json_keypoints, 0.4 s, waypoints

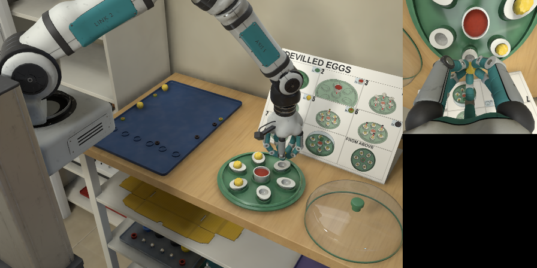R 540 -372 74, 7 -2 -100, 95 32 6, 19, tips 0 -17 146, 18 -5 146, 10 15 146, -11 14 147, -16 -5 147. Base. Camera -402 -757 867, 66 47 -58, 56 -83 -4
{"arm": {"points": [532.0, -370.3, 194.1, 521.6, -378.6, 73.2, 558.8, -366.2, 75.6], "thumb": [0.0, -17.3, 145.7], "index": [17.7, -5.2, 146.2], "middle": [10.4, 15.1, 146.4], "ring": [-10.6, 13.8, 146.6], "little": [-15.8, -4.9, 146.8]}, "base": [0.0, 0.0, 0.000]}

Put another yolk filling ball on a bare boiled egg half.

{"arm": {"points": [532.9, -370.6, 179.6, 529.8, -376.5, 59.2, 552.4, -368.9, 60.6], "thumb": [0.0, -14.9, 144.9], "index": [12.5, -3.8, 144.2], "middle": [8.8, 11.7, 144.7], "ring": [-8.4, 10.7, 144.7], "little": [-11.1, -3.4, 144.3]}}
